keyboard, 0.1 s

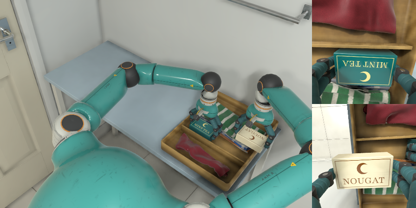R 350 847 745, -1 100 0, -76 -1 65, 94, tips 0 -57 145, 12 54 147, -12 54 147. L 197 922 854, 1 100 0, -74 1 67, 93, tips 0 57 146, 12 -54 147, -12 -54 147. Base. Camera 966, 1 68 73, 100 -1 0

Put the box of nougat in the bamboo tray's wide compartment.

R> x15 L> f2 x15
